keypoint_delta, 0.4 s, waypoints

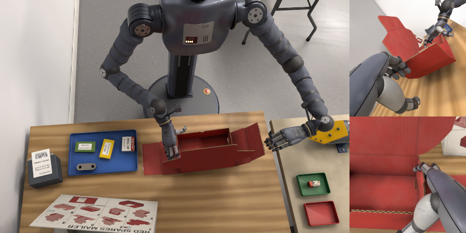R 95 1338 459, 66 73 -14, -16 -4 -99, 96, tips 15 -36 106, 25 130 107, 2 133 107, -13 130 104, -30 124 84. L 474 1254 452, -53 83 -17, 79 56 26, 53, tips 15 -13 124, 21 -81 125, 4 -81 125, -12 -82 122, -28 -83 109. Base. Camera 1383, 3 91 41, 100 -4 0

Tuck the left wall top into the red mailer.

R503514497502489514507504513t501501500i475502493m518466509r500500500l500501499 L488521492497500501492492500t500500500i500500500m500500500r500500500l500500500 B500500500
